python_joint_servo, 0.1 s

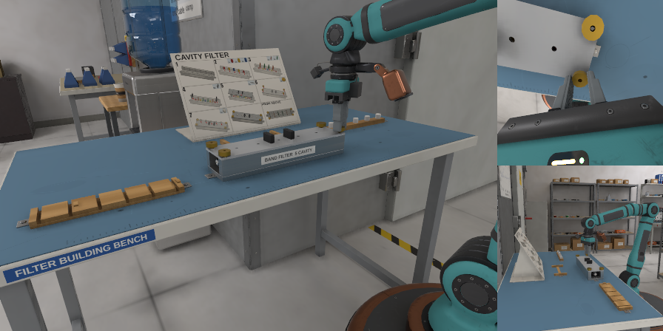R joints -31 -20 124 0 75 166, 391 197 77, 0 0 -100, 71 -71 0, 25. Camera -412 554 295, 93 -13 -36, -15 -99 -4
arm.servo_j([-0.538, -0.349, 2.171, 0.000, 1.314, 2.892])
arm.gripper.move(0.025)

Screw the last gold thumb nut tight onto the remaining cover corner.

arm.servo_j([-0.537, -0.349, 2.172, 0.000, 1.315, 2.890])
arm.gripper.move(0.036)
